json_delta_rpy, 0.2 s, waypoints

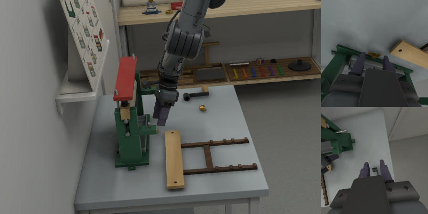R 193 -281 956, 47 0 -88, 0 -100 0, 32. L 263 -26 808, 31 9 -95, -26 96 0, 52. Base. Camera 195 1562 1648, 3 -89 -45, -100 1 -9

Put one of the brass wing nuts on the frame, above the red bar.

{"right": {"position": {"x": -0.1, "y": 0.2, "z": 0.0}}, "left": {"position": {"x": 7.7, "y": 2.9, "z": -18.9}, "rotation": {"roll": -0.1, "pitch": 0.0, "yaw": 0.0}}, "base": {"forward": 0.0, "left": -0.1, "turn_left": 0.0}}
